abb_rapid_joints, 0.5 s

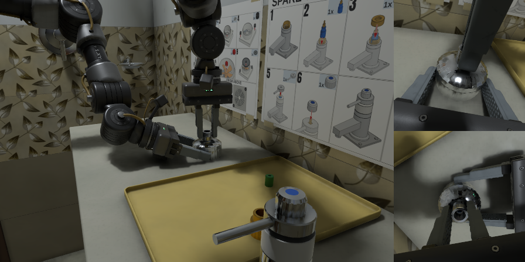R joints 93 5 -113 62 -72 12 85, 615 -112 59, 0 -1 -100, -90 45 -1, 24. L joints 82 -10 -143 84 6 -63 -48, 603 -104 14, 84 -41 -37, -44 -90 0, 71. Torso joints 768. Camera 210 -609 264, 57 76 -30, 80 -60 -1
T_ROB_R: MoveAbsJ [92.6,4.9,-112.8,62.3,-71.6,12.3,85.4], vmax, fine, tool0;
T_ROB_R: g_MoveTo 24.1;
T_ROB_L: MoveAbsJ [82.5,-9.8,-143.4,84.1,6.4,-63.1,-48.1], vmax, fine, tool0;
T_ROB_L: g_MoveTo 70.6;
Set_torso [768.4];

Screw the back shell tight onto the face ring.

T_ROB_R: MoveAbsJ [92.0,4.7,-112.4,61.5,-71.5,12.0,131.1], vmax, fine, tool0;
T_ROB_R: g_MoveTo 0.0;
T_ROB_L: MoveAbsJ [81.7,-10.1,-144.0,82.9,6.6,-61.9,-48.0], vmax, fine, tool0;
T_ROB_L: g_MoveTo 61.9;
Set_torso [771.1];
